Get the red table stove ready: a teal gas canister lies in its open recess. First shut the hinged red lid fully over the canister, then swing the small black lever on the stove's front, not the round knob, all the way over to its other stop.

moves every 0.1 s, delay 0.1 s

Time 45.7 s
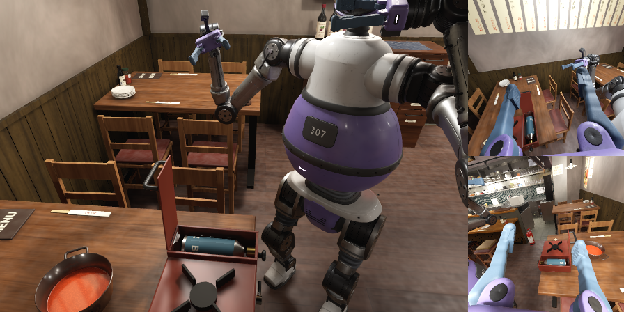C533 R480557481505507400409540498100e492632544 L552522422406507534532479592100e614581355

hold
R497502496502500500500
R493504489505499501500
R488508480508498502500
R482512471512498502500
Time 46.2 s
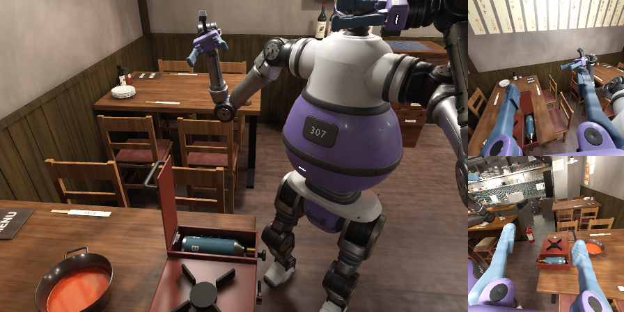C533 R478559477506514401408539500100e489629545 L552522422406507534532479593100e614581355

R478515465516497502500
R476516461517497503500e469466503
R474517459518497503500e469464495
R474519458518497503460e470463488
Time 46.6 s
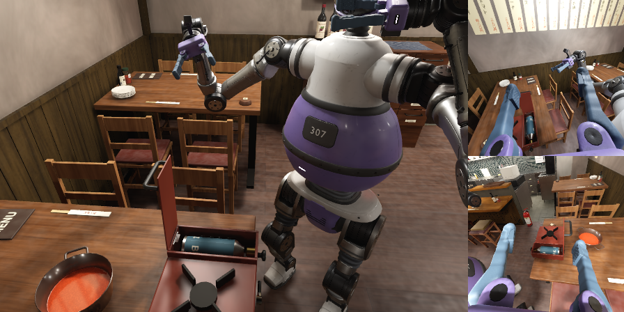C533 R467566460510539408406535504100e476615546 L552522422406507534532479593100e614581355

R474520459518497503460e473467479
R475520459518497503460e476470468
R476520459518497504460e480474460
R477522459518497504460
